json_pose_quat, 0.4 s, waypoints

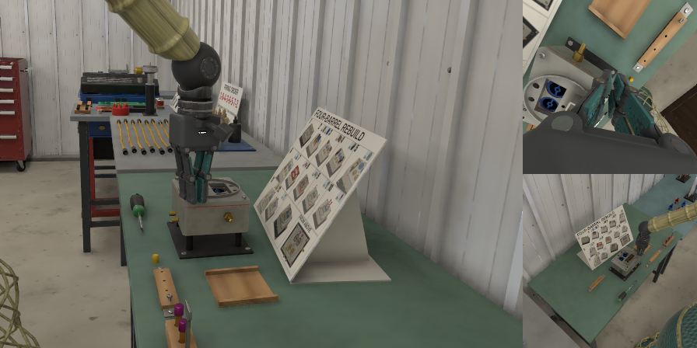R 687 -8 134, 0 -1 -100, -65 -76 1, 7. Base. Camera 1010 -857 413, -21 94 -26, 97 24 6
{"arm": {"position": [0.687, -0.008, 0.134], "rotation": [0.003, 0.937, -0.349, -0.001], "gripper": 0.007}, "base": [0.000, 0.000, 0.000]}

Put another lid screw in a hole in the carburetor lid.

{"arm": {"position": [0.688, -0.007, 0.129], "gripper": 0.000}}
